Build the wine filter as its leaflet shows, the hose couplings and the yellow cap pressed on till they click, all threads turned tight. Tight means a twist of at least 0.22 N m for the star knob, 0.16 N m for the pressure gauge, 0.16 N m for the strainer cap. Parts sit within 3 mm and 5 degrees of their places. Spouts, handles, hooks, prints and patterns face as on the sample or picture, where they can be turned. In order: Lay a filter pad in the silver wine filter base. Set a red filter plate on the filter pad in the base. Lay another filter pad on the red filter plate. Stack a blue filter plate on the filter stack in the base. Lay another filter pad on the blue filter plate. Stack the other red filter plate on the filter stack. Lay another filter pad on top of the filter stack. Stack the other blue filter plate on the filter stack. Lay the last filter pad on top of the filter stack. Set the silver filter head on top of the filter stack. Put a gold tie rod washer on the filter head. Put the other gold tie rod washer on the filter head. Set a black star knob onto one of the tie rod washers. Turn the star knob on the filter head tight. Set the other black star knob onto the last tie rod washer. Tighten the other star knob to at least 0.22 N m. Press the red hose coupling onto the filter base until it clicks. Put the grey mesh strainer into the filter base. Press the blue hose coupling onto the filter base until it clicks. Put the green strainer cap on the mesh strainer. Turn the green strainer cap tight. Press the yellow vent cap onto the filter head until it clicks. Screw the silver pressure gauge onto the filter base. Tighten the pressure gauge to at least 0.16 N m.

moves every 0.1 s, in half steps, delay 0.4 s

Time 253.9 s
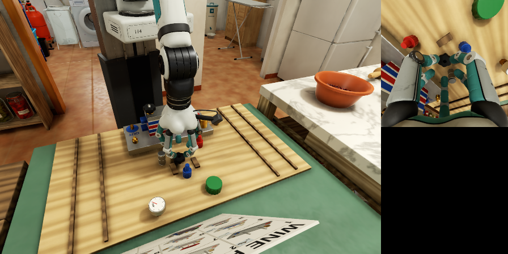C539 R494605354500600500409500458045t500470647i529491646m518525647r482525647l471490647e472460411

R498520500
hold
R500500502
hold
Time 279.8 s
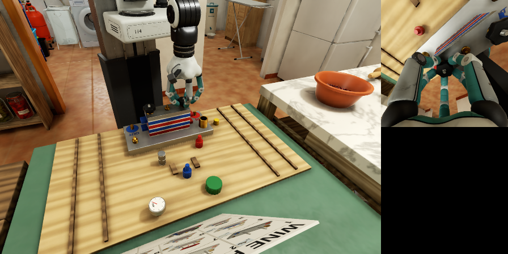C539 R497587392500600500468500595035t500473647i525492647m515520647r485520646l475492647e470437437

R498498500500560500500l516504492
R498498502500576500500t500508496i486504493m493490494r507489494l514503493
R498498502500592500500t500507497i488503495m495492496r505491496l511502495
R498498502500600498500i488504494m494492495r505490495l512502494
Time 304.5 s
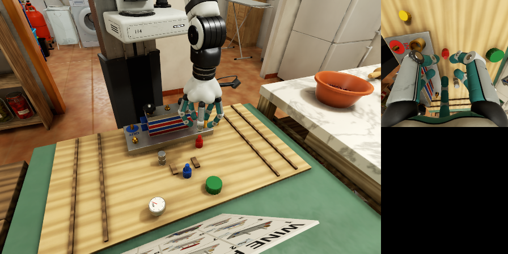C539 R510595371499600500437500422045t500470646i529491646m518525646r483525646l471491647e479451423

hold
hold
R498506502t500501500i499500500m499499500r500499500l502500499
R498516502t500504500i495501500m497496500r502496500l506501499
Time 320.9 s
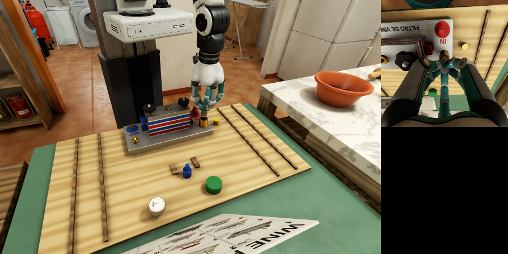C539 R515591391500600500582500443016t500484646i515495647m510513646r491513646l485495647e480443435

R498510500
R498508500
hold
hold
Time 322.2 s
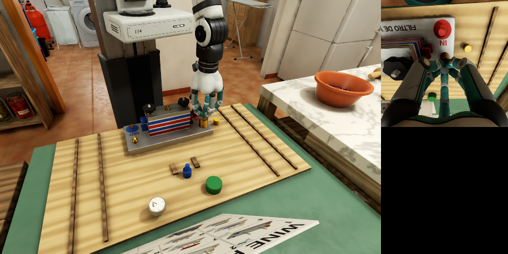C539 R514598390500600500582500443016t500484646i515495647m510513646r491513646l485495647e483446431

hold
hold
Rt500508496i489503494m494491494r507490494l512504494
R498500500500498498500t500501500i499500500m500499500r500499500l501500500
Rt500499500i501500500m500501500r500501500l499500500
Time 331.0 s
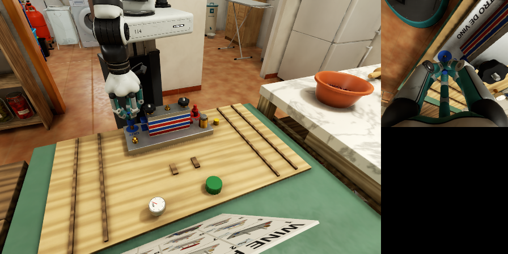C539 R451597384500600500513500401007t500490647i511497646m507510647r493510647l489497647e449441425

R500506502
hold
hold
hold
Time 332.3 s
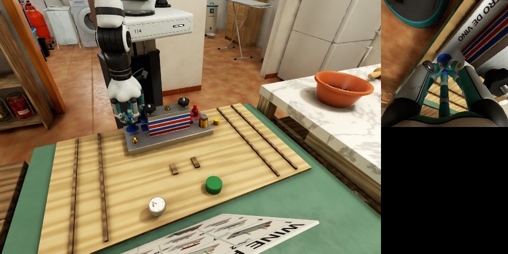C539 R452602385500600500513500401006t500491646i510497645m507510647r493509647l490498646e450444421

hold
hold
R500524502t500525481i469510473m479471471r521471471l533510471
R500518502t500520487i476508482m483477480r517477480l527508480
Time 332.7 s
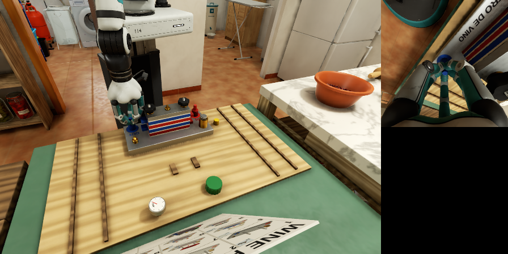C539 R452603385500600499513499401006t500491646i510497645m507510646r493509646l490497646e450445420

R500508502t500514491i483505489m488483487r513483487l519506487
R500498502t500510494i488504493m491488491r510488491l514504491
R500492502t500508496i491503495m493490494r508490494l511503494
R498488502t500507496i493503496m494492495r506492495l509503495
R498486500t500506497i494502497m495494496r505493496l508502496
R500486500t500506497i495502497m495494496r504494496l507502496
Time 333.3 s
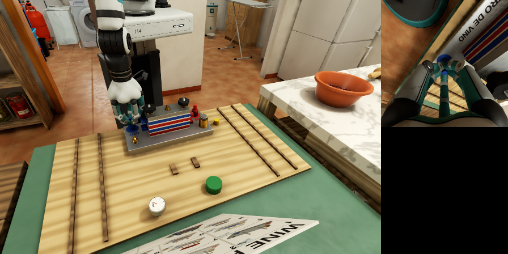C539 R452603385500600499513499401007t500490647i510497646m507510647r492510647l489497646e450445421

R500486500t500505498i496502498m496495497r504495497l506501497
Rt500504498i497502498r503495497l505501498
Ri497501498m497496498r503496498
Rt500504498m497497498l504501498
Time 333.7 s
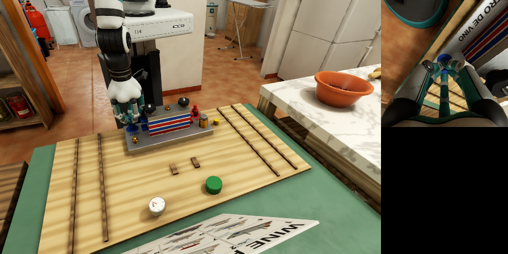C539 R452602385500600500513500401009t500489647i511496647m508511647r492510648l489497647e450444421

Rt500503499i498501499m498498499r502498499l503501499
Rt500501499i499500499m499499499r501499499l501500499
R498498502500498500500t500500499i501500500m500500499r500500499l500500499
Rt500499500m500501500r500501500l499500500
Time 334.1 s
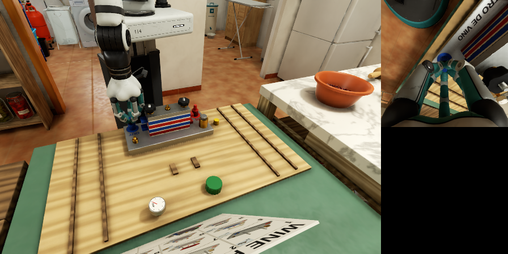C539 R452601385500600500513500401009t500488648i512496647m508510648r492510648l488496648e450444422

R500498502t500499500i501500500m501501500r499501500l499500500
R500494502500502500500t500499500m501501500r499501500l499500500
R498488502t500497500i503499500m502503500r498502500l497499500
R498474502500502500500t500494500i506498500m503505500r497505500l494498500
R500456502t500491499i509497500m505507499r495507499l492497499
R504436500t500490499i510497500m506508499r495508499l491497499
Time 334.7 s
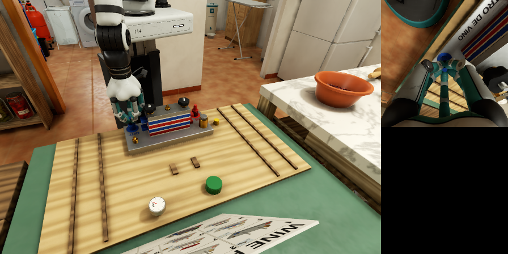C539 R452601384500600500514500401011t500487648i513496647m508511648r491511648l487496648e450443422

R510420494500498500500t500490500i511496501m506509500r494509500l490496500
R523412481500494500500t500490500i511496500m507509500r494509500l489496500
R539414468500492500500t500492500i509497500m505507500r495507500l491497500
R556436456500488500500i505499500
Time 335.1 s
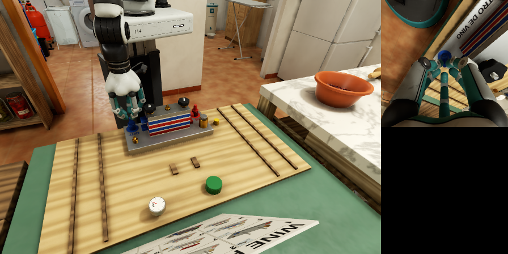C539 R452595384500600500512500401022t500481647i518494646m511516647r489515647l482495647e450440427

R570460443502486500500
R578486437502486500500t500499500
R582504435500484498500
R580518437500484498500
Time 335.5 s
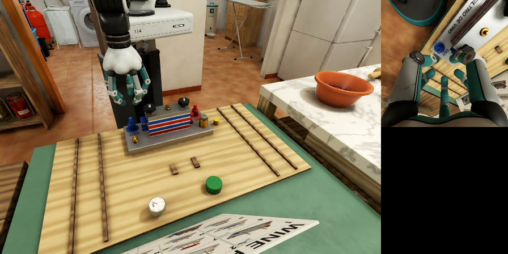C539 R457577380500600500516500401047t500469647i530490647m519526646r482525647l471490646e451432441

R578528439500484498500
R576536439498486500500
R574540441498486500500
R572544443498486498500
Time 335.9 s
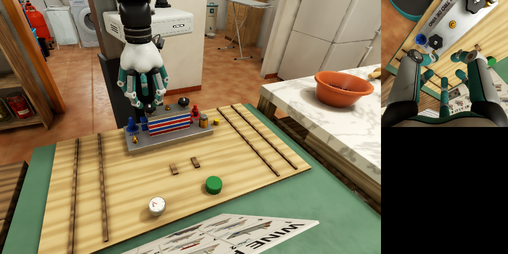C539 R474572367500600501527501404051t500466647i532490647m520528646r480527647l468490646e457436435

R570548443498486498500
R568550443498486498500
R566552445500486498500
R564552449500486498500
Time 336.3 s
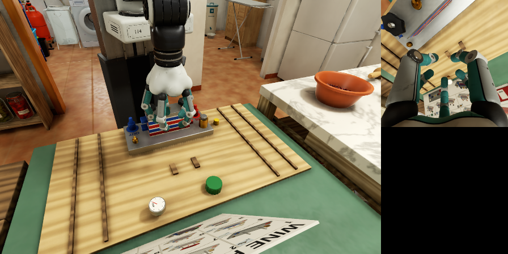C539 R491580353499600501538501407051t500466647i532490647m520528646r480527647l468490646e467447422

R560552454498488498500
R549544462498492500500
R533532473498494500500
R519518483498496498500
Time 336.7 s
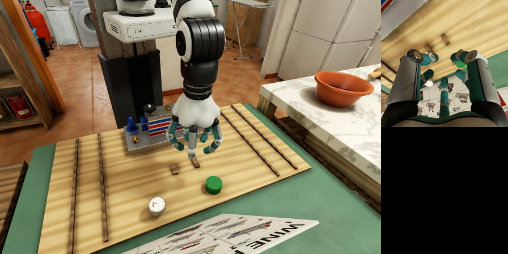C539 R506591340500600501547501412051t500466647i532490647m520528646r480527647l468490646e476462411

R508508494
hold
hold
hold
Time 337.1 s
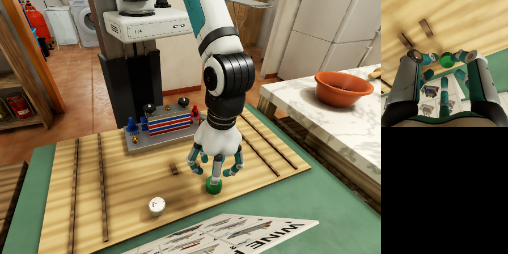C539 R518602331499600501554501416051t500466647i532490647m520528646r480527647l468490646e482477405

R498508500500498500500
R498518498
R500534498
R500542498
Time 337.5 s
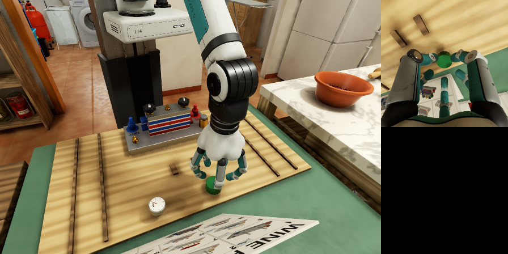C539 R519603330500600500554500416051t500466647i532490647m520528646r480527647l468490646e483479404

R500536500
R500522500
hold
R498500502
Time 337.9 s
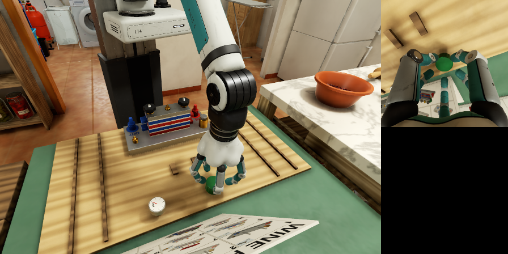C539 R519609330500600501555501416051t500466647i532490647m520528646r480527647l468490646e483483403

hold
hold
Rt500502500i498500500m499499500r501498500l501501500
Rt500505500i495501500m497496500r503496500l504502500
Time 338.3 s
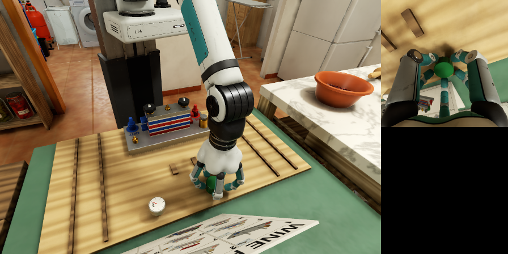C539 R519613330500600500555500416051t500466647i532490647m520528646r480527647l468490646e484487402

Rt500505500r503496500
Rt500505500i495502500m497496500r503496500l505501500
Rt500505500i495502500m497496500r503496500l505501500
Rt500500499i495502500m497496500r500499500l502500500
Rt500505498i494502497m497495498r504494497l506502498
Rt500513494i483505491m490486492r511484491l517506492
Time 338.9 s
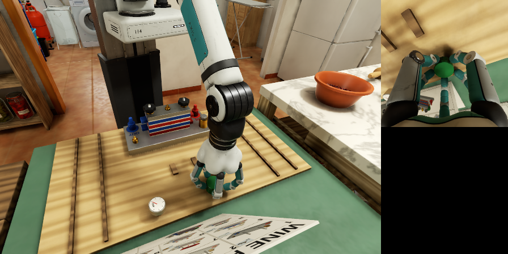C539 R519613330500600500555500416044t500470647i529490647m518525647r482524647l471491647e484487402

Rt500521490i474508484m485479485r518476484l527509484
Rt500522488i472509483m483477483r519474481l529510482
Rr518475482
R498494500l528509483
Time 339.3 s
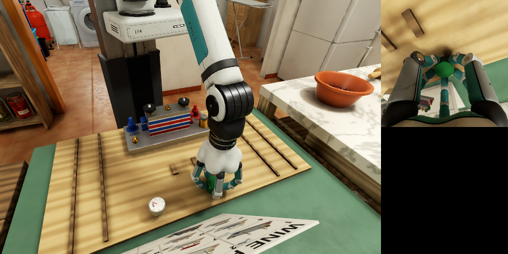C539 R519613330500600500555500416041t500471647i526492647m516523647r483523647l472491647e484487402

R498488502t500520489
R498478508r517474482
R497470516500496500500
R495462536500492500500
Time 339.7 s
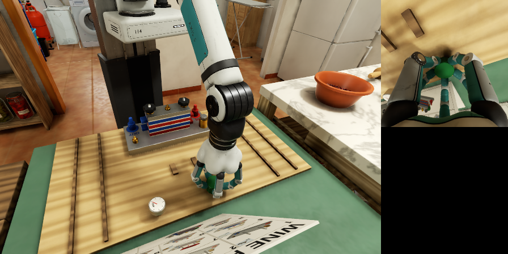C539 R519613330500600500555500416037t500474646i524492646m516521646r485522646l474492646e484487402

R494458556500488500500
R493452574500484500500
R491448586500482500500
R492448590500480500500
